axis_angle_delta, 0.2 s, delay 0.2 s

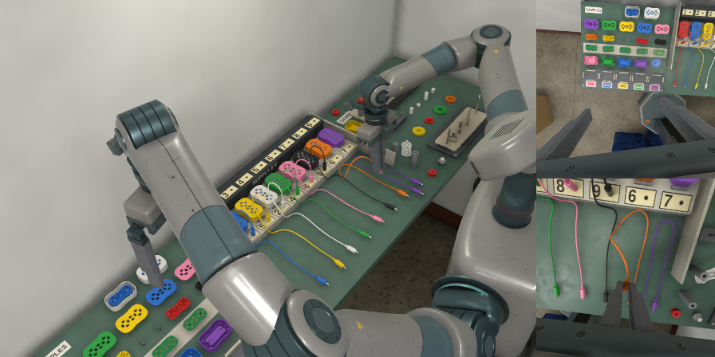R 431 -383 92, -13 4 -99, -23 -97 -1, 11. L 523 378 522, 0 0 -100, 0 -100 0, 128. Base. Camera 68 801 1264, 38 -60 -70, -88 -48 -7

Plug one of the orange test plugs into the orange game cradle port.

right position: 6.6 -2.2 1.4; rotation: -0.22 -0.97 0.00 19.8; gripper: 0.0
left position: 0.1 0.0 0.0
base: 0.0 0.0 0.0
